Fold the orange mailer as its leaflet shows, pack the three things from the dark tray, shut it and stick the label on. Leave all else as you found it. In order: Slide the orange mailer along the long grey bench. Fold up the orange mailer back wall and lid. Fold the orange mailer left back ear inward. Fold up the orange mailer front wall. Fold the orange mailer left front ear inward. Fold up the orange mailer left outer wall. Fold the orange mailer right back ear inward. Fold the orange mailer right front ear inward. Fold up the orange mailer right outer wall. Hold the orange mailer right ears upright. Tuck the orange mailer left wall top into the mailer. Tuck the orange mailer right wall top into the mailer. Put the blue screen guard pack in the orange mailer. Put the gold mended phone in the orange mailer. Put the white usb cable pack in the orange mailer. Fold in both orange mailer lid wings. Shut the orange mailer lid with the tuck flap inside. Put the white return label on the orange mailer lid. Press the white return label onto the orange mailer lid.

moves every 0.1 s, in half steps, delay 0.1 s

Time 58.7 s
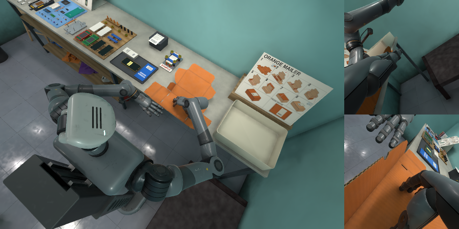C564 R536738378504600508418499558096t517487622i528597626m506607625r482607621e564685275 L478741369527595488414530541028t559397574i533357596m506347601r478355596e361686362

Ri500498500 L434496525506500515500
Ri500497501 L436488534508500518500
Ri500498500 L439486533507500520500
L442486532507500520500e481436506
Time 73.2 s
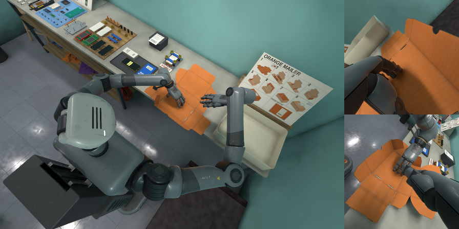C564 R582698357514598490423517561027t559603574i533640600m506653601r478644597e574662266 L525739393507600506421502562096t517512622i529393623m506393624r482393621e420686385

Rt501500500
hold
Rt499500500
Rt497501500 L498510499t501501499
L492510493503498504500m500502501
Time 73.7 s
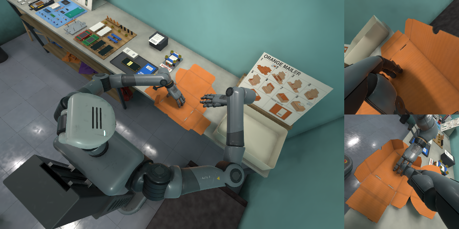C564 R582698357514598490423517561028t560602574i533640600m506653601r478644597e574662266 L525739393507600506421502562096t517513622i529394623m506393624r482393621e420686385

Rt499501500 L485510485501496503500
L479510480500494504500t500501500
L477510479500494504500t500499501
Rt498501500 L477510479500494504500t500499501
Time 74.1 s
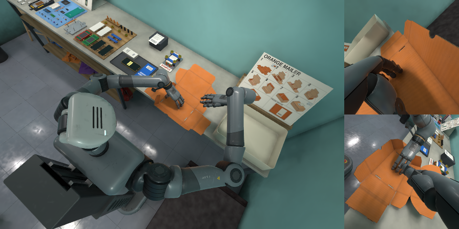C564 R582699358514598490423517561027t559603574i533640600m506653601r478644597e574662266 L523739391507600507419502559096t517514621i529394623m506392625r482393621e417687385

Rt496501500 L481510481
L489510487500498504500m500504501
Rt500499500
Rt502499500
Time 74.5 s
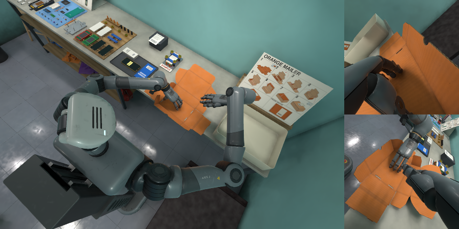C564 R582698358514598490423517561026t556604574i533640600m506653601r478644597e574662266 L520739388507600507417502556096t517513622i529394623m506391624r482393621e412688384

Lm500505501
L496502500
L492470502t500499500
R496504503501500503500e500496496 L487432507m500505501
R481522506508502511500 L478406511m500499500
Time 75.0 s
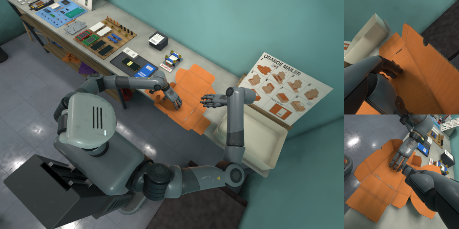C564 R582699358514598490423517561027t558603574i533640600m506653601r478644597e574662266 L520737388506600506417501556096t517513622i529394623m506395625r482393621e412687385

R463542509515502518500 L463402514t500501500m500497499
R450558512520504522500 L444410520
R446562516522504526500 L427428522496500500500
R444564515522504526500 L408458523492500498500
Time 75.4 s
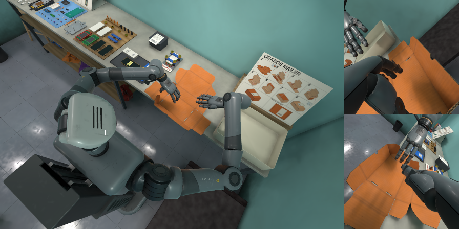C564 R575707360502600499423502564027t558603574i533640600m506653601r478644597e573667262 L512717391505600507417500556096t517513622i529394623m506394625r482393621e405679388

R443564517522504526500 L395482522490500497500
R445564518523504524500 L388498517490500497500e398476474
R445566518520504522500 L388504517489502496500
R448568524513502514500e480544503 L388506517489502496500
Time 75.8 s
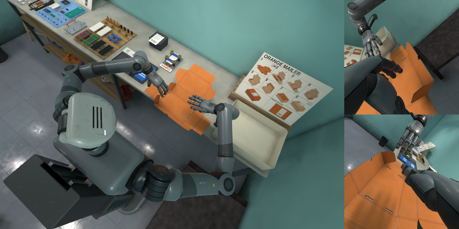C564 R560722365481597517428474565027t558603574i533640600m506653601r478644597e568682257 L488711395508600501417506556096t517513622i529394623m506393624r482393621e380673383

R449566531507500508500e481534517 L390506518489500496500
R451566535 L397506517490500497500
R454568534 L413506514492500498500
R465572527 L451504507
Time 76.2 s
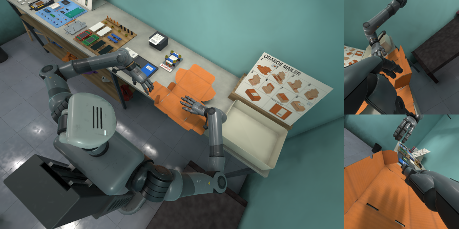C564 R549736371475595522430467563027t558603574i533640600m506653601r478644597e564689263 L466711398512599494418513556096t517513622i529394623m506393624r482393621e364666374

R478576515
R493566505
R500550500
R501534498
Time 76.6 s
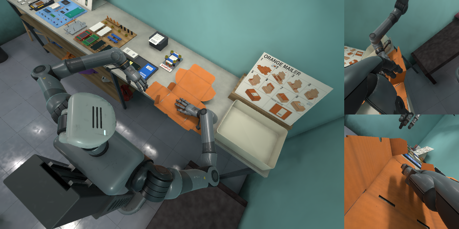C564 R545751374476595522430467563027t558603574i533640600m506653601r478644597e560695266 L462712399511599493418514556096t517513622i529394623m506393624r482393621e363665373

R497524501
R498516499m500499501
Ri500500499m500499502
Ri500497503
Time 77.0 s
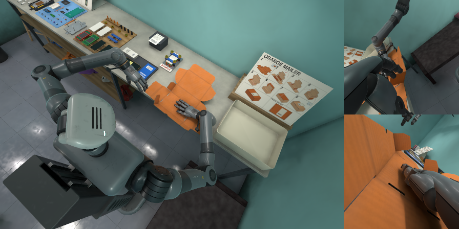C564 R545754375475594523430466563029t558603574i533643596m506654599r478645596e559696267 L462712398511599493418514556096t517513622i529394623m506393624r482393621e363665373

Ri500499500
Ri500496503m500497503 L500500500
Ri500499499m500498503
R498508495496498495500i500496502m500497504
R492508486496494495500
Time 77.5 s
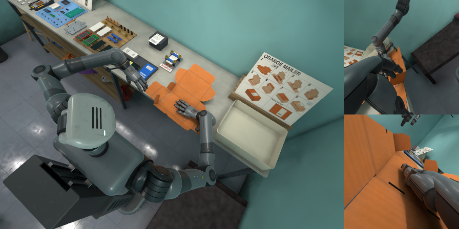C564 R544754375474594524430465563029t558603574i533643596m506654600r478645596e559696267 L462712398511599493418514556096t517513622i529394623m506393624r482393621e363665373

R485508481496490495500i500498500m500498502
R483508477497488496500i500500498r500499501
R485508481496490498500i500502496
Ri500499502m500496504r500498501
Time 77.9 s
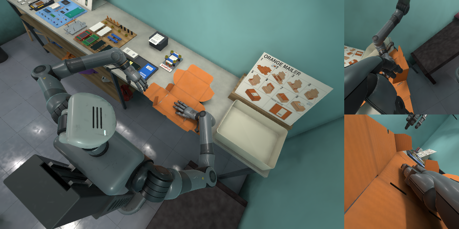C564 R542754372474594522427465559030t558603574i533643594m506655599r478645596e559697265 L462712398511599493418514556096t517513622i529394623m506393624r482393621e363665373

Rm500495506
Ri500501501m500494507r500497502
Ri500498503r500499501
Ri500498504m500493507r500498503
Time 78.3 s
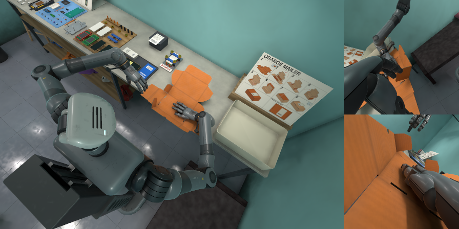C564 R541754371473594522426465558030t558603574i534644593m506655599r478645595e559697265 L462712398511599493418514556096t517513622i529394623m506393624r482393621e363665373

Ri500498503 Li500502501
Ri500497504m500493508r500497503 Lt517491502i501495498m500497500r500499500
Rr500497503 Lt548461498i502483492m500486497r499493497
Lt559432480i503469480m500473492r498480491
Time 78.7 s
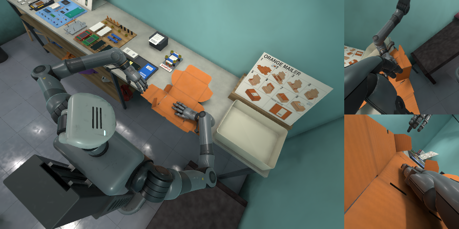C564 R541754371473594522426465558029t558603574i533644595m506654600r478644596e559697265 L462712398511599493418514556096t521511623i529394623m506393624r482393621e363665373

Rm500493507r500499502 Lt538413460i503471478m500463482r498477488
Rm500493507 Lt496419455i502483485m500474484r498476484
Rr500498503 Lt478448470i501492492m500486489r498482485
Rm500493508 Li501496495m500492492r499488489
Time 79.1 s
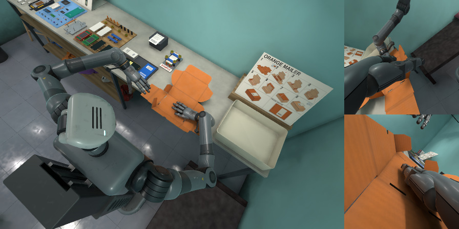C564 R541754371472594522426465558029t558603574i533643596m506653601r478644597e559697265 L462712398511599493418514556046t581421587i533362603m506355609r479368608e363665373

Lt490493498m500495495
L497504501t495497499i500497496m500497497
L486528497497496496500i500497496r500500499
L473554492495490493500t499499499
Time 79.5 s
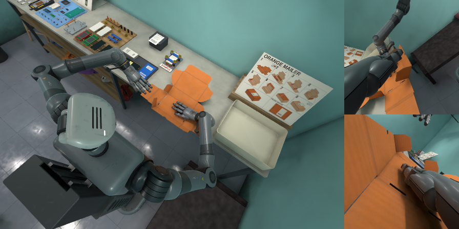C564 R541754371472594522426465558029t558603574i533643596m506653601r478644598e559697265 L461712398511599493418514556027t559398575i533361601m506348602r478356597e363665373

L464574487496488491500t501500500
Rm500492508r500499502 L459582487496488491500
L458584486494488490500e469514460
Rr500499500 L458584484494486490500t497499500
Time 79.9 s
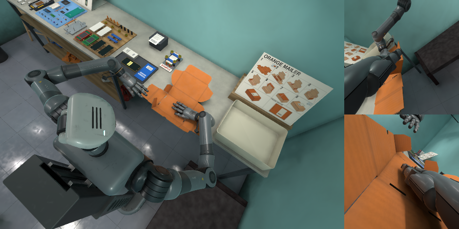C564 R541754371472594522426465558029t558603574i533643596m506653601r478644598e559697265 L455726396518598490415521549027t560397574i533360600m506347602r478356597e357668366

Rr501496504 L458584484494486490500
Rr500499500 L462586486494488490500
Ri500498501r500500499 L479588493492492485500t501500500
Rr500500498 L498590499491496479500t501500500e523580478
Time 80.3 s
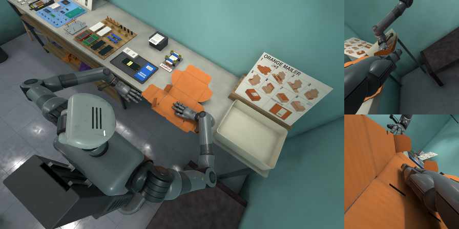C564 R541753371472593523426464558028t558603574i533642597m506652602r478643599e559697265 L445746392529595488413532538026t557396574i533360600m506347602r478356597e352678355

Rr500500498 L520582513491498479500e541582495
Rm500494507r500500498 L532570524492500482500t501500500e555576507
Rr500500497 L541530534
Ri500499501 L538488539499500497500t499500500
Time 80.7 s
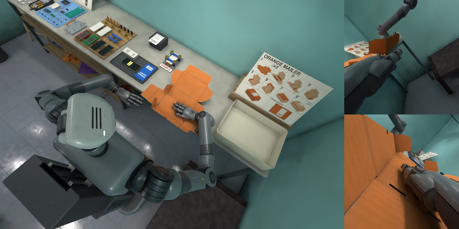C564 R541754371473593522426465558028t558603574i533642596m506653602r478643599e559697264 L450762395543588482419547534027t560397574i533360600m506347602r478356597e362693356

Ri500499501m500494506r500500497 L524458527t497499500
Ri500499501m500493507r500499499 L511442508
Ri500500501r500498501 L509436496t499499500
Ri500498503r500500502 L515436490t499500500e479466505
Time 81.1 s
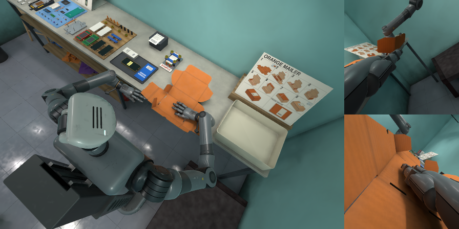C564 R541754371472594522426465558029t558603574i533643595m506654601r478643595e559697265 L455753399543588482419547534026t558397574i533360600m506348602r478357597e362690359

Ri500499502m500492508 L522438485t500501500r500499500e483468507
Ri500497503 L527442483t497499500m500499499e487474507
Rr500499502 L533450477t493497500i500498497e492480507
Ri500497503 L539454474500500500500t497499500r500498498
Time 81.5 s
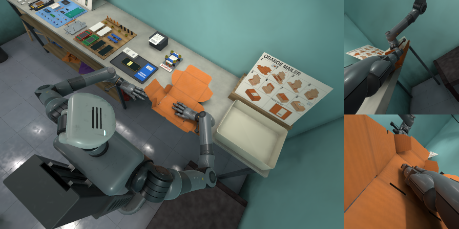C564 R541754371472594522426465558029t558603574i533643596m506653601r478644596e559697265 L459742396543589482418546534028t560398574i533360600m506347602r478357599e359685360

Ri499497504 L543458471503500504500t499500500
Rr500500501 L547462469504500509500t503501500i500497496r500498497
L550468466506500515500r500502502
Ri500498503m500493508 L551476464507502517500r500498497
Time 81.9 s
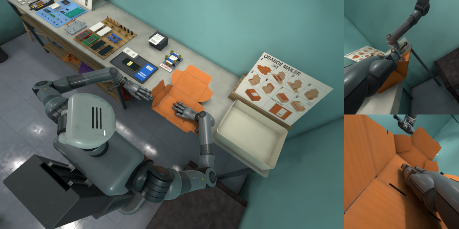C564 R541754371472594522426465558028t558603574i533642597m506653601r478644597e559697265 L467733390539590484417543535026t557396574i533361601m506347601r478356598e358680363

Rr500501499 L550484463509502521500
Ri500498502r500500499 L540490472508500518500
Ri500497503m500492508 L502496501503500506500r500496494e501480510
Ri499496504 L459506530496500491500r500496493
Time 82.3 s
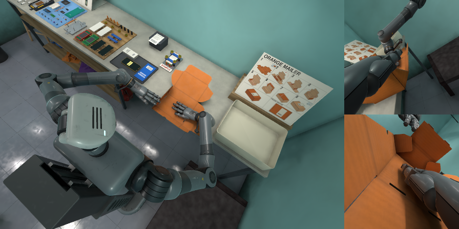C564 R541754371472593522426464558029t558603574i533643597m506653601r478645597e559697265 L477729383526596489412528538027t559397574i533361601m506347601r478358600e363674370

Ri500498502 L433520548493500487500r500496494
Ri500498502r500500501 L427532551494500490500r500497494
L426536548499500497500r500497494
L426534544503500506500r500499498
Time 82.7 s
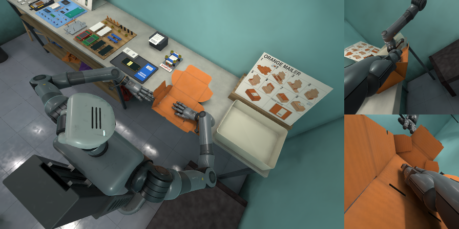C564 R541754371472593522426465558028t558603574i533643597m506653601r478645596e559697265 L463733392533593486414536536027t559397574i533360601m506347601r478356598e357675364

L428526536506500515500r500500499e485472494
L438514526507500517500
L473474504506506515500r500500499
L511434481505510512500r500500499
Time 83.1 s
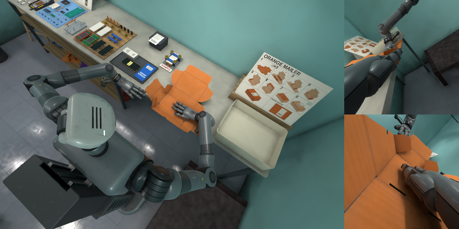C564 R541754371472593522426465558028t558603574i533643596m506653601r478645597e559697265 L450737399526596490412528538027t559397574i533360601m506347601r478358600e355670363

L530412471505514512500r500500499
L532412470505514512500r500496495e507444520
L529420472504512509500
Rr500497503 L524432477502510508500
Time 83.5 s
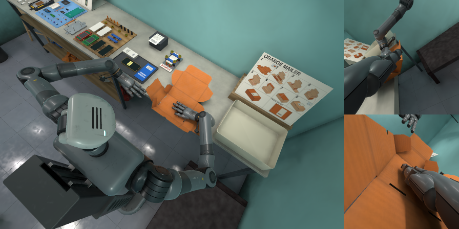C564 R541754371472593522426464558028t558603574i533643596m506653601r478645597e559697265 L454719393515599492414517548027t559397574i533360601m506347601r479360602e355656366

L514458487503506504500
Rr500498501 L505486496
Rr500500499
Rr500501498
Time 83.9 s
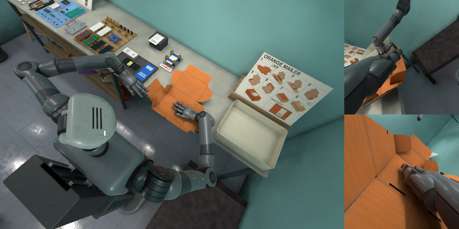C564 R541754371472593522426464558028t558603574i533643596m506653601r478644598e559697265 L457712390512599494415514551027t559397574i533360601m506347601r478359601e356654367

Rr500500499 Li501496494r500496495
Rm500493508 Lt508506503i500501501m500503503
Rr500500501 Lt521529518i498513512m500512511r500502502
Rr500499502 Lt516559536i497523518m500525517r502515512
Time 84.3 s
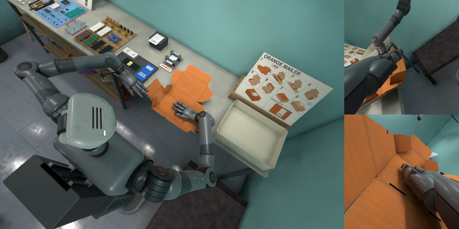C564 R541754371472594522426465558029t558603574i533643596m506653601r478644596e559697265 L457712390512599493415514551028t563400576i533362602m506349603r478358600e356654367

Rm500493507r500500501 Lt485583545i497524516m500532516r502523517
Rm500494507 Lt444584533i498517510m500530511r503525514
Lt444561513i499510504m500521506
L502500501t467530501i500504502r501508501
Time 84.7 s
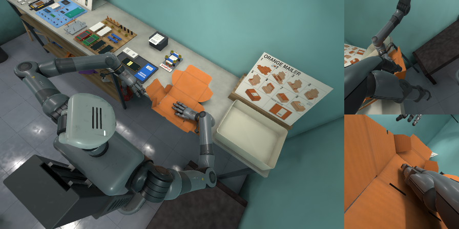C564 R541754371472594522426465558029t558603574i533643596m506654601r478645597e559697265 L457712390512599493415514551093t532499626i529391622m506388623r482388621e356654367

Rm500493507 Lt487514496
Lt493506498r500503500
hold
hold
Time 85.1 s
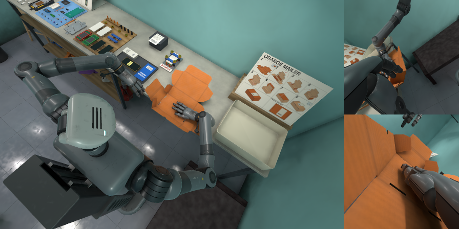C564 R541754371472594522426465558029t558603574i533643596m506653601r478644597e559697265 L457712390512599493415514551096t518512622i529393623m506392624r482392621e356654367

R508470493m500492507e517476493 L539498492501502503500
R517432489495498493500i499497503e529460484 L576498482503504506500
R536410488492498489500i499500500m500498502e535450485 L598494476505504507500
R558408481489498487500i500502498m500505495e535446490 L607494472504506509500
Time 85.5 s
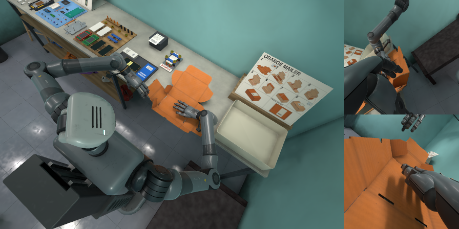C564 R543745369475595520425468558024t558603574i533640599m506646608r478644597e562693263 L467712388509599494416511553096t517513622i529394623m506393624r482393621e360659372

R573416478486498483500m500506494e531442497 L608494470505506507500
R582428479484498480500m500505495e527442505 L607494472505504507500
R587434479484496480500e524442511 L604494472505504507500
R588436477484496480500e520446513 L604498477506504506500
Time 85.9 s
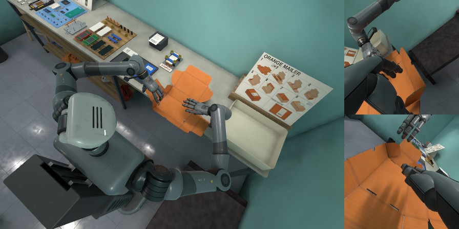C564 R560728364488599510421485559028t558603574i533643597m506653601r478644597e568681262 L489710382502600498417503556096t517513622i529394623m506393624r482393621e380670384

R589438478482498479500 L588518493508502502500
R593444480481498476500 L568538512506502497500
R596458491481498476500 L557550524506500494500
R599474502480498473500 L555552528506500494500
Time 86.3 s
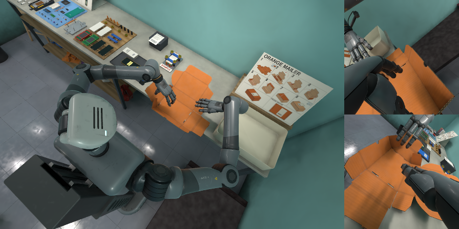C564 R581716360505600497419505558028t558603574i533643597m506653601r478644597e572670266 L507715382501600502418500558096t517513622i529394623m506393624r482393621e400675389

R596490511480500473500 L555554528507500495500
R586502513483500477500 L555554525507500495500
R550504509490500485500 L538560518505498496500
R514502503 L519562511
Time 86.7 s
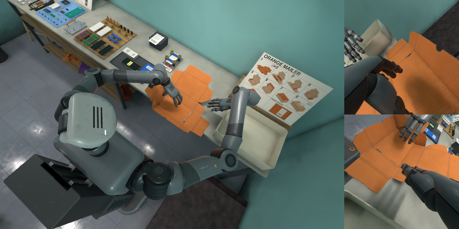C564 R602714362522596484421527555028t558603574i533643597m506653601r478644597e570663281 L520728388504600507418499558096t517513622i529394623m506393624r482393621e413682388

L504554505
L499538502501500498500
R500502500 L500528500
L500520500
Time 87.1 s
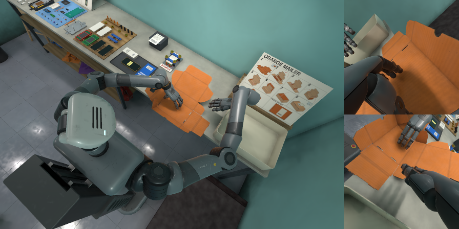C564 R602714361523596484421528555028t558603574i533643597m506653601r478644597e570663281 L521737389505600507418500557096t517513622i529394623m506393624r482393621e414685386

hold
L498502499
hold
hold
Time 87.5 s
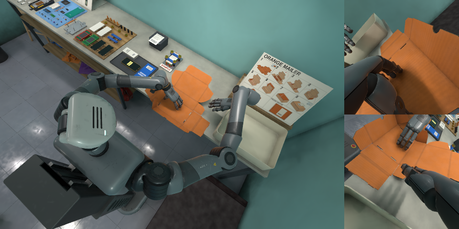C564 R602714362523596484421528555028t558603574i533643597m506653601r478644597e570663281 L521738389505600507418500557096t517513622i529394623m506392624r482393621e414686385

hold
L499504502m500501501
L499508502
L500510500
L500512500
Lm500502501
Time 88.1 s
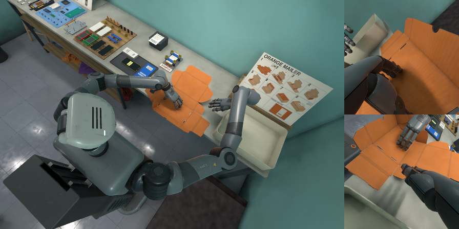C564 R602714361523596484421528555028t558603574i533643597m506653601r478644597e570663281 L521739389506600507418501557096t517513622i529394623m506392624r482393621e414686385

hold
hold
R512518507
R520536513
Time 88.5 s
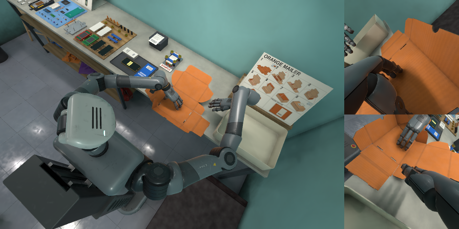C564 R602714362523596484421528555028t558603574i533643597m506653601r478644597e570663281 L521739389507600507418502557096t517513622i529394623m506392624r482393621e414686385

R516554516499498502500 Lm500502501
R510562515 Lt501499500
R506568515 Lm500502501
R502566513
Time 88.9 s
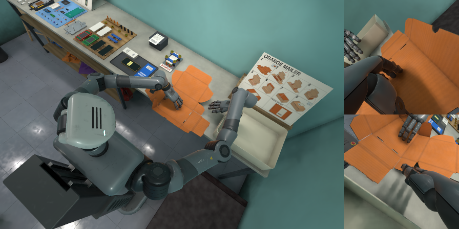C564 R605727365522596484421527555028t558603574i533643597m506653601r478644597e565666291 L521739389507600507418502557096t517513622i529394623m506392624r482393621e413686385

R490558515502500501500
R474544513504500502500 Lm500503501
R460522503504500505500
R448500490505500507500e527518430
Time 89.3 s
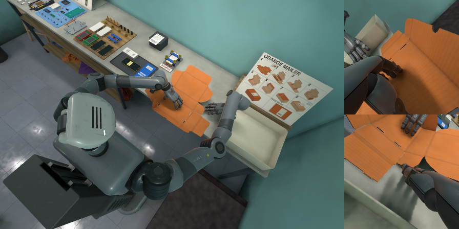C564 R600737367520597486420525555027t558603574i533641599m506653601r478644597e564672290 L521739389507600506418502558096t517513621i529394623m506393624r482393621e414686385

R443482478507500508500e532510417
R444474469505500507500i500503497
R447470471503500506500i500502497 Lt500499500m500501501
R445470479502500505500i500502497 Lt500498500
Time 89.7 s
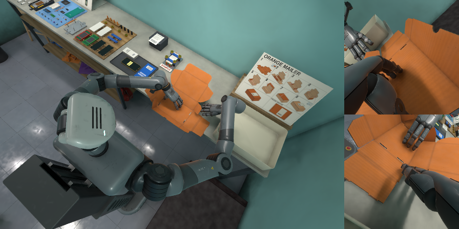C564 R589733362516598489420519556029t558603574i533643597m506653601r478644597e569673277 L521739389507600506418502558096t517513622i529394623m506394625r482393621e414686385

R442476489503500506500i500501498
R440484501505500507500 Lt500497501
R446498520504498509500i500499501 Lt500497501
R455510537504498509500 Lt500496501m500501501
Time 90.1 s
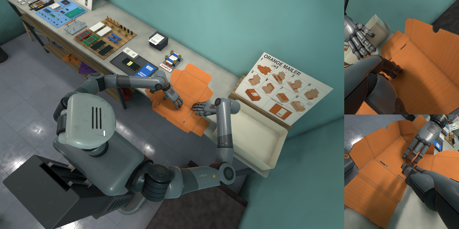C564 R575728361511599492419513557028t558603574i533643595m506652603r478644597e570674268 L521739389507600507418502557096t517511622i529394623m506393625r482393621e414686385

R466520545i500499501m500502498 Lt500496501
R477524538501500503500m500501499
R503516495503502504500
R525508450504502505500e512496445
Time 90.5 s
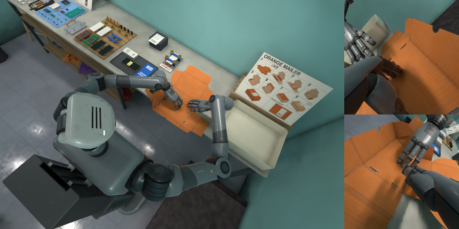C564 R570732366508600494418510557029t558603574i533643596m506653601r478644597e569677272 L521739389507600507418502557096t517509622i529394623m506392625r482393621e414686385

R542502418505502507500e516488420 L501512498
R545500409507504508500
R542502407505504507500 L500512500t500499500
R532502408503502506500
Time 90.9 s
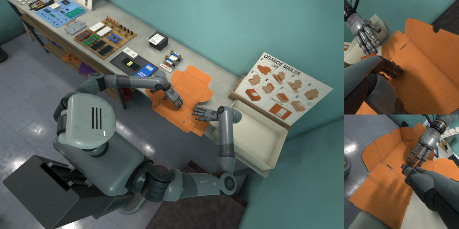C564 R578732348503600499420503560029t558603574i533643596m506653601r478644597e571675254 L521739388507600507418502557096t517509622i529394623m506394625r482393621e414686385

R514506407502502505500 L499512502
R494510406501504503500 Lt501498500
R483514406499504502500
R475518409e483452418 Lm500501500
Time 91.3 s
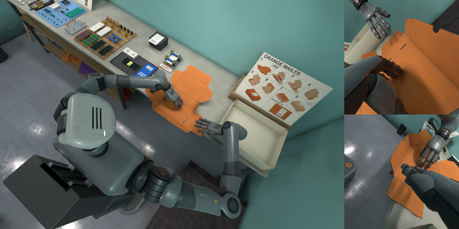C564 R579733330500600501421500561029t558603574i533643596m506653601r478644597e570671239 L521739389507600507418502558096t517509622i529394623m506393625r482393621e414686385

R468532417497502501500e483450431 Lm500501500
R461546426 Lm500501500
R453556436 Lm500500501
R452556446500500500500
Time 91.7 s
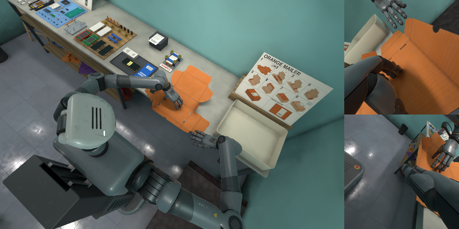C564 R571741312500600500422500563029t558603574i533643596m506653601r478644597e566661223 L521739389506600507418501558096t517509622i529394623m506393624r482393621e414686385

R449536486
R449510527
R468484551
R491470554
